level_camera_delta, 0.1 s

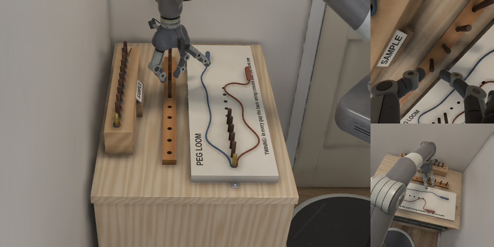R -24 953 1456, 0 100 0, 81 0 59, 27, tips 0 -26 176, 30 125 156, 0 24 178, -30 124 157. Base. Camera 1862, 2 62 78, 100 -2 0

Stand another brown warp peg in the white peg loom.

R500503499500500500498t500502500i500500500m500497500r500499500 B500500500
